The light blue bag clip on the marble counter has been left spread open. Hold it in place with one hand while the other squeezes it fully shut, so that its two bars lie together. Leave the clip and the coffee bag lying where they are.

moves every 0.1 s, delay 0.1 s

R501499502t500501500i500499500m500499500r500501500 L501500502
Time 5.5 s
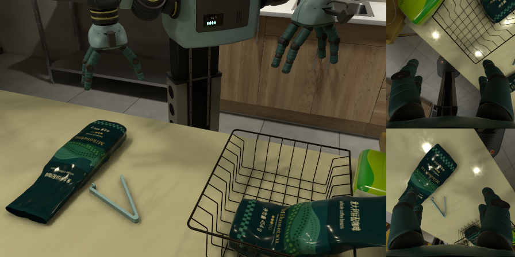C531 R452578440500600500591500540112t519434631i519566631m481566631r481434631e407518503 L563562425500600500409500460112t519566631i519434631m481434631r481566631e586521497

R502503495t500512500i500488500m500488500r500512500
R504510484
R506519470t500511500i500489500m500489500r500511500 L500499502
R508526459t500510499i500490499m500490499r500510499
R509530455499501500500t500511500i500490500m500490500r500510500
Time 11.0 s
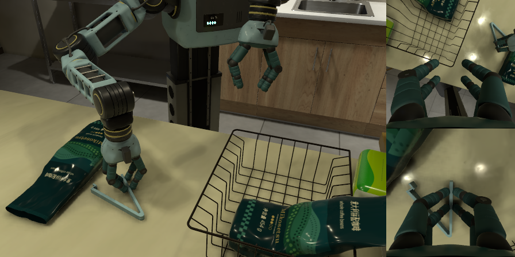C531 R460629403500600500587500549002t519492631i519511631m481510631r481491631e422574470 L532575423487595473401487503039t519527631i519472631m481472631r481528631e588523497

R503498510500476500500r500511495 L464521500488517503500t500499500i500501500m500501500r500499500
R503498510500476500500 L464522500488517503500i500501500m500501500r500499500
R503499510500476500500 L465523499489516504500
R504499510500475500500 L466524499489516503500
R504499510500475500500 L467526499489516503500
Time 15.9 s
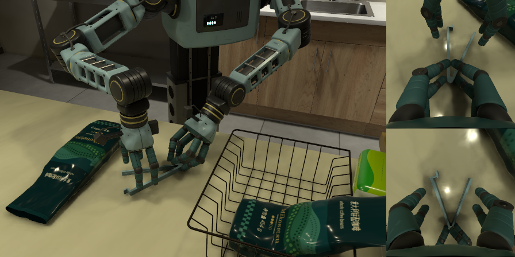C531 R468624408500600500456500590089t519447631i519552631m481553631r481447631e421570469 L491627419440567456440500580000t519508631i519493631m481485631r481516631e576563493

Lt500496498i500506497m500507498r500492497
Lt500497500i500503500m500504501r500495500
Lt500499500i500502499m500501500r500499500
Lt500497499i500506498m500504499r500496499
Li500506497m500504498r500495498
R500503502500501500500 Lt500495498i500507497m500505498r500494498
R499508502500503500500
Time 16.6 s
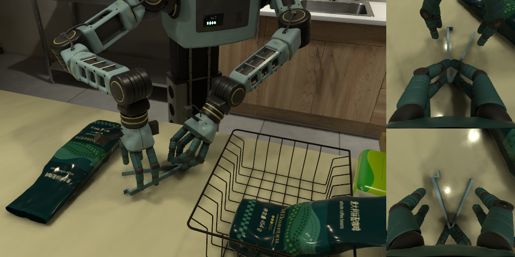C531 R468624408500600500455500589089t519447631i519552631m481553631r481447631e421570469 L491626419440567455440500580000t519507631i519494631m481486631r481514631e576563493

R499513502
R499513502500503500500
R500511502 Lt500497498
R500506502
Li500506497
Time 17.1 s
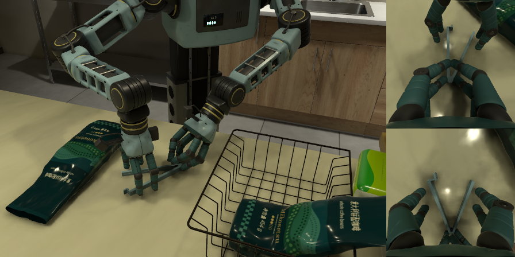C531 R468629408500600500458500591089t519447631i519552631m481553631r481447631e421571469 L491626419440567456440500580000t519506631i519494631m481486631r481514631e576563493

Lt500497499
Rt500506500i500494500m500494500r500505500 Li500505498
Lt500497499i500505498
Rt500506500r500505500
Rt500506500i500494500m500494500r500505500
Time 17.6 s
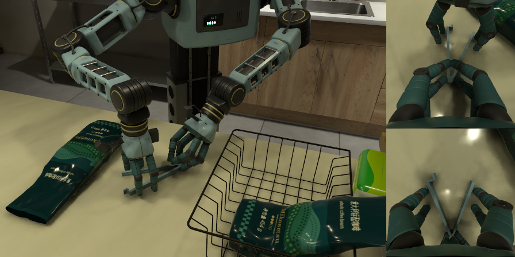C531 R468630408500600500458500591079t519453631i519547631m481548631r481451631e421572469 L491626419440567456440500580000t519507631i519494631m481486631r481514631e576563493

Rt500506500i500494500m500494500r500505500
Rt500506500m500494500r500505500 Lt500497499
Rt500505500i500495500m500494500r500505500
Rt500505500i500495500m500495500r500505500 Lt500498499i500504498
Rt500505500i500495500m500495500r500505500
Rt500505500i500495500m500495500r500505500
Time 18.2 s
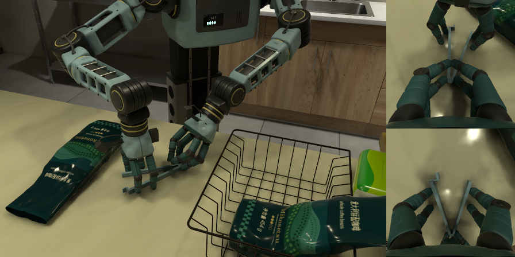C531 R468630408500600500458500591064t519461631i519541631m481540631r481458631e421572469 L491626419440567456440500580000t519507631i519494631m481486631r481514631e576563493

Rt500505500i500495500m500495500r500505500
Rt500505500i500495500m500495500r500505500
Rt500505500i500495500m500495500r500505500
Rt500505500i500495500m500495500r500505500
Rt500505500i500495500m500495500r500505500
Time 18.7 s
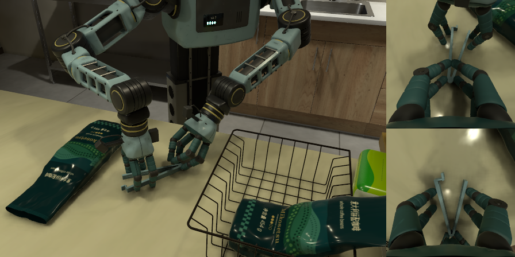C531 R468630408500600500458500591050t519468631i519534631m481534631r481465631e421572469 L491626419440567456440500580000t519507631i519494631m481486631r481514631e576563493

Rt500505500i500495500m500495500r500505500
Rt500505500i500495500m500495500r500505500
Rt500505500i500495500m500495500r500505500
Rt500505500i500495500m500495500r500505500
Rt500505500i500495500m500495500r500505500
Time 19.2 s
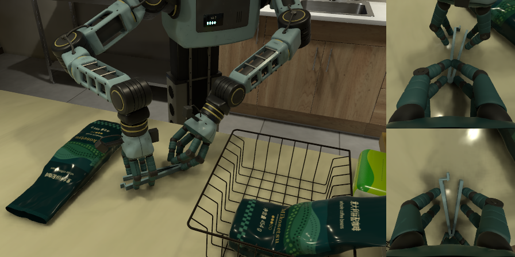C531 R468630408500600500458500591036t519475631i519528631m481527631r481471631e421572469 L491626419440567456440500580000t519507631i519494631m481486631r481513631e576563493

Rt500505500i500495500m500495500r500505500
Rt500505500i500495500m500495500r500505500 Lt500498499
Rt500505500i500495500m500495500r500505500
Rt500505500i500495500m500495500r500505500
Rt500505500i500495500m500495500r500505500 Li500503498
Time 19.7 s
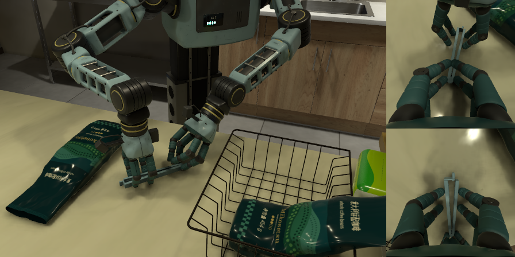C531 R468630408500600500458500591022t519483631i519521631m481520631r481478631e421572469 L491626419440567456440500580000t519507631i519494631m481486631r481513631e576563493

Rt500501500i500499500m500495500r500505500
Rt500499500m500501500r500505500
Ri500501500m500501500r500505500
Rr500505500
Rr500505500
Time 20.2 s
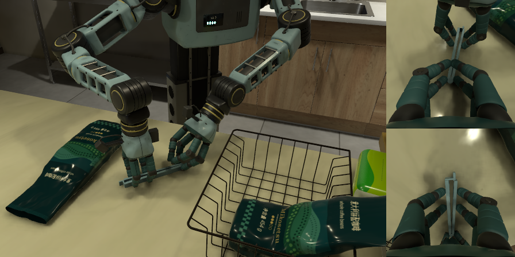C531 R468629408500600500458500591020t519484631i519519631m481519631r481485631e421572469 L491626419440567456440500580000t519507631i519494631m481486631r481513631e576563493

Rt500505498i500493498m500493498r500505498
Rt500511496i500483494m500484494r500514494
Rt500515493i500475489m500475489r500522488
Rt500513494i500479490m500478489r500521488
Ri500481491m500479490
Rt500511495r500520489
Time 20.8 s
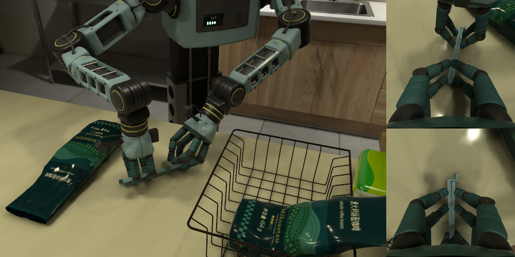C531 R468630408500600500458500591008t519489629i519514630m481514630r481490630e421572469 L491626419440567456440500580000t519507631i519494631m481487631r481513631e576563493

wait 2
Lt500501500i500501499m500503499r500497499
Lt500509500i500492500m500497499r500503499
Lt500518501i500482501m500491500r500509500
Lt500518500i500480501m500489500r500511500
Lt500512500
hold
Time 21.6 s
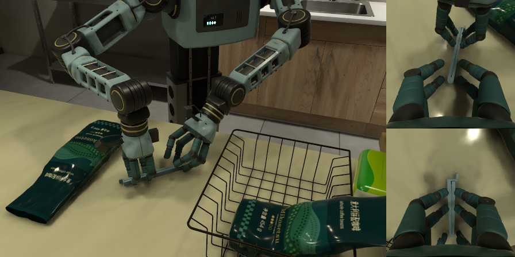C531 R468630408500600500458500591008t519489629i519514630m481514630r481490630e421572469 L491626419440567456440500580030t519524631i519478631m481479631r481521631e576563493

Lt500501500i500497500
hold
L500493502t500510500i500490500m500489500r500512500
L501483503
R499499500500503500500 L502469503t500508500m500490500r500510500e507477495
R496499498500508500500 L503458505
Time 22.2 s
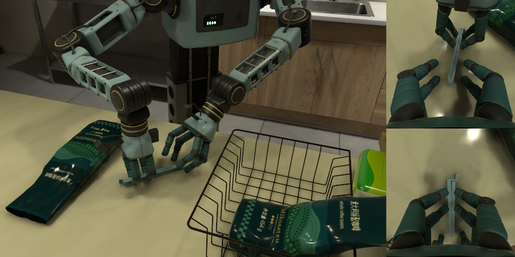C531 R468630408500600500458500591008t519489629i519514630m481514630r481490630e421572469 L491625419440567455440500580050t519533631i519468632m481469631r481531631e577562493

R492498495500514500500 L506452506i500499500
R489498493500519500500 L508449508
R487498491500522500500 L512449511
R486499490499524500500 L515450514
R485499490499524501500 L517457515
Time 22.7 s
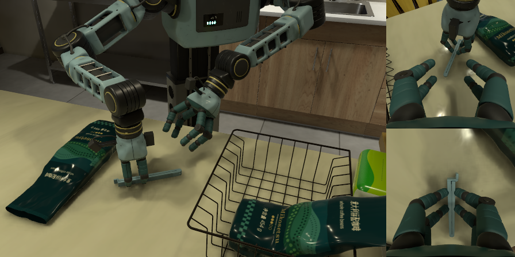C531 R464629406500600501476500597008t519489629i519514630m481514630r481490630e422572469 L493607421440567455440500580056t519536631i519464631m481464631r481536631e583548492

R485499490499524501500 L516467514
R485499490500524500500 L512478511
R485499490500525500500
R485499490500525500500 L503495504
R486499490500525500500e506506497
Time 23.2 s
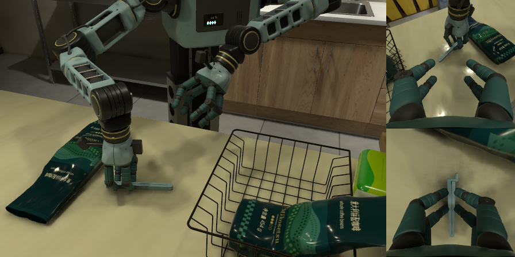C531 R458629401500600500510500599008t519489629i519514630m481514630r481490630e422572469 L499594425440567455440500580056t519536631i519464631m481464631r481536631e592539494

R486499490500524500500
R486499490500524501500
R485499490499524501500
R486499490499525501500
R487499491499522500500
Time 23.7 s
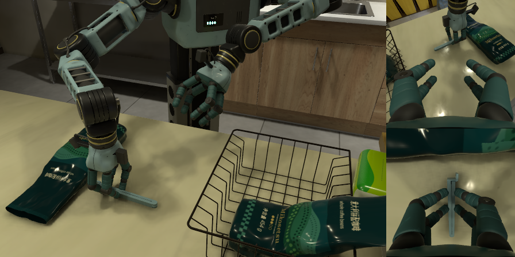C531 R452629396500600500544499590008t519489629i519514630m481514630r481490630e424573468 L499594425440567455440500580056t519536631i519464631m481464631r481536631e592539494

R490499493500518500500
R493499496500512500500
hold
hold
hold
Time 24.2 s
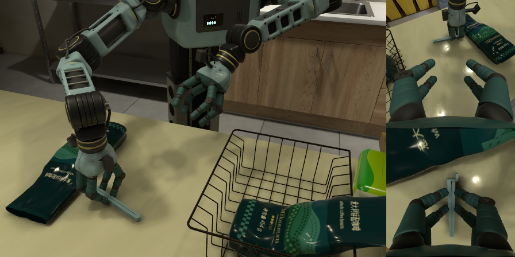C531 R448630393500600500564499577008t519489629i519514630m481514630r481490630e425573467 L499594425440567455440500580056t519536631i519464631m481464631r481536631e592539494

hold
Rt500506498i500490496m500489496r500510496
Rt500499500i500499500m500499500r500499500
Rt500498500i500502500m500502500r500498500
Rt500496500i500504500m500504500r500496500
Rt500490500i500510500m500510500r500489500
Rt500489501i500511500m500510500r500487500
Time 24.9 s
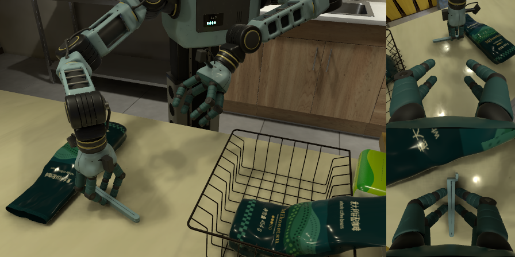C531 R448629393500600500564500577014t519486629i519517630m481517630r481486630e425573467 L499594425440567455440500580056t519536631i519464631m481464631r481536631e592539494

Ri500507501m500507501r500490501
Rt500496501
R500491502t500498501
R501477503
R501460505
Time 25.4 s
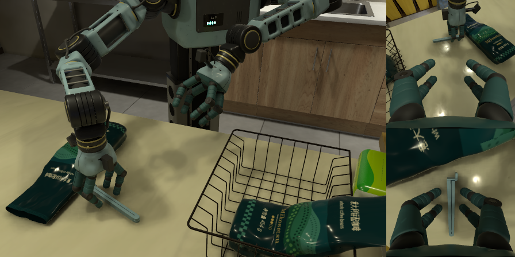C531 R448628393500600500564500577034t519475631i519525631m481525631r481475631e425573467 L499594425440567456440500580056t519536631i519464631m481464631r481536631e592539494

R501446508
R502438514t500488500i500512500m500512500r500488500
R503434521t500482500i500518500m500518500r500482500
R504441525
R504455525
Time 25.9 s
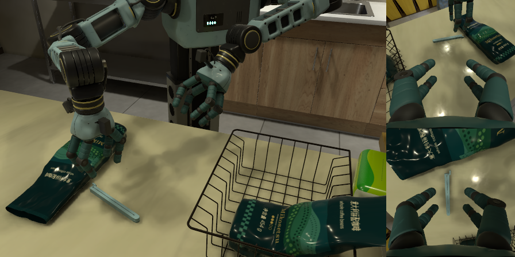C531 R449606397500600499564501577058t519462631i519536631m481536632r481464632e421566468 L499594425440567456440500580056t519536631i519464631m481464631r481536631e592539494

R503471520e490483505
hold
hold
hold
hold
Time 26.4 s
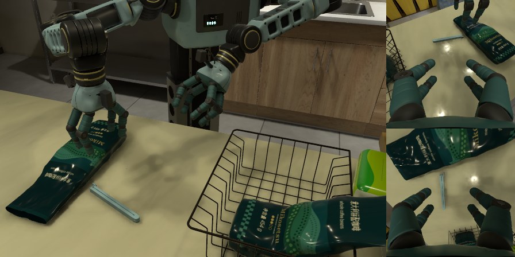C531 R449597403500600500564500577069t519457631i519543631m481543631r481457631e416560470 L499594425440567456440500580056t519536631i519464631m481464631r481536631e592539494

hold
hold
hold
hold
hold
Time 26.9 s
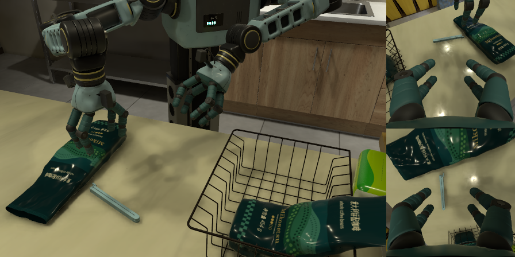C531 R449597403500600500564500577069t519457631i519543631m481543631r481457631e416560470 L499594425440567455440500580056t519536631i519464631m481464631r481536631e592539494

hold
hold
hold
hold
hold
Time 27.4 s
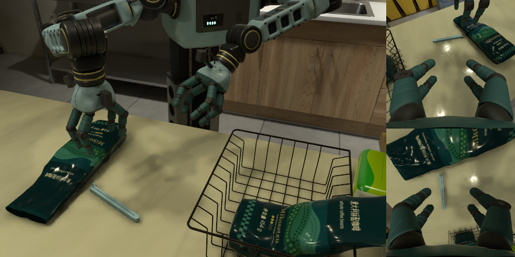C531 R449597403500600500564500577069t519457631i519543631m481543631r481457631e416560470 L499594425440567455440500580056t519536631i519464631m481464631r481536631e592539494

done
